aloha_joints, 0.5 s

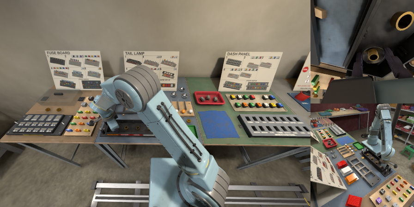R joints -53 40 6 97 -19 50 100, 350 452 24, 0 0 -100, -78 -63 0, 46. Torso joints 471. Base. Camera 18 186 615, 66 1 -76, 2 -100 0
[-0.934, 0.701, 0.100, 1.699, -0.326, 0.874, 1.747, 0.64, 0.471, 0.000, 0.000, 0.000]

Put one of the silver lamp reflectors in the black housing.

[-0.934, 0.704, 0.099, 1.700, -0.325, 0.869, 1.748, 0.85, 0.471, 0.000, 0.000, 0.000]
